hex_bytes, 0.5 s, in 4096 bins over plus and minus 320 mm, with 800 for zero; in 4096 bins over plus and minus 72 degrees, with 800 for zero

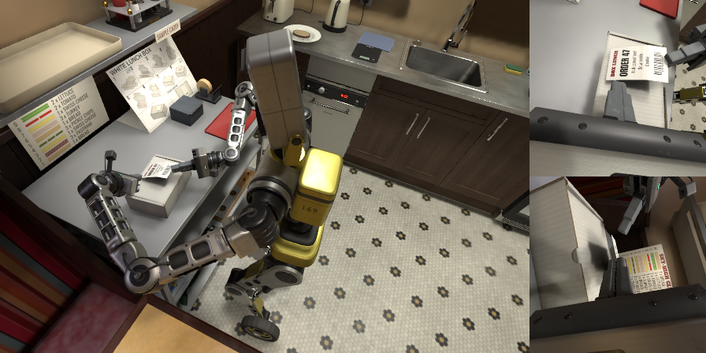R -255 814 721, -96 9 -28, -10 -99 2, 0. L -368 802 660, 20 64 74, 96 0 -26, 0. Base. Camera 938, 7 75 66, 100 -9 0

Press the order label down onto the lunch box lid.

7FF7787EA83980981DFFF86F7FF9308127FF7EEFFF800800800
